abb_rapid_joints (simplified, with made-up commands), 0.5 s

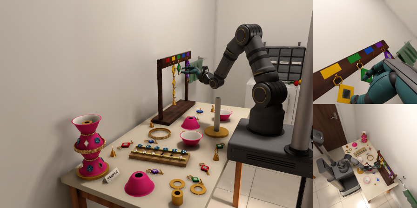R joints 37 24 -1 123 -18 -69 89, 532 -249 292, 96 27 2, 26 -93 26, 25, tips 13 14 105, 12 65 105, 6 37 61. Torso joints 526. Base. Camera 17 1027 537, 46 -83 -31, -88 -47 -3
MoveAbsJ [36.9,24.2,-0.7,122.9,-18.1,-68.5,89.0], v10, fine, tool0;
g_MoveTo 24.7;
Set_thumb [12.8,13.7,104.7];
Set_index [12.3,65.0,105.4];
Set_middle [5.6,36.8,61.4];
Set_torso [525.9];
Set_base [0.0,0.0,0.0];

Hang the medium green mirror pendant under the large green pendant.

MoveAbsJ [19.7,-9.8,-3.3,134.9,-21.1,-0.8,111.5], v300, fine, tool0;
g_MoveTo 24.6;
Set_thumb [12.7,13.9,104.7];
Set_index [12.3,64.8,105.4];
Set_middle [5.6,37.2,61.6];
Set_base [0.0,-0.1,0.0];
